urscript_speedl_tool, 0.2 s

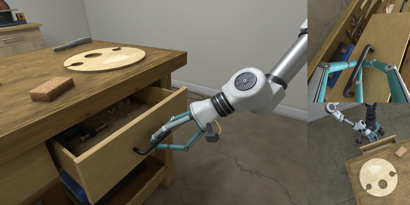R -19 377 430, -79 60 10, -51 -74 44, 3, tips 0 -8 199, 6 8 201, -5 4 200. Camera 423, -3 49 87, 100 7 0

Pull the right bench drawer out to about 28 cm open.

speedl(in_tool([0.025, -0.054, -0.054, 0.00, 0.00, 0.00]), a=5)
rq_move(196)
set_thumb([0.000, 0.087, -0.046])
set_index([-0.105, -0.067, -0.073])
set_middle([0.105, -0.063, -0.074])
